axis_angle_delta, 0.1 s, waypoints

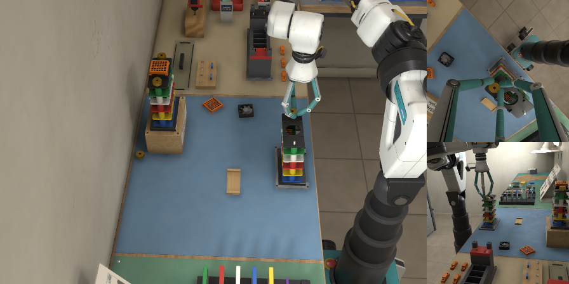R 269 -188 197, 0 0 -100, -26 96 0, 13, tips 0 -16 198, 4 7 196, -9 12 198. Base. Camera 435 868 1283, 5 -65 -76, -100 -4 -2

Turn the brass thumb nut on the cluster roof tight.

position: 0.4 -0.1 -0.1; rotation: -0.01 0.01 -1.00 12.0; gripper: 0.1; thumb: 0.1 1.3 -0.4; index: -1.1 0.3 -0.3; middle: 0.8 -2.5 -0.8
base: 0.0 0.0 0.0
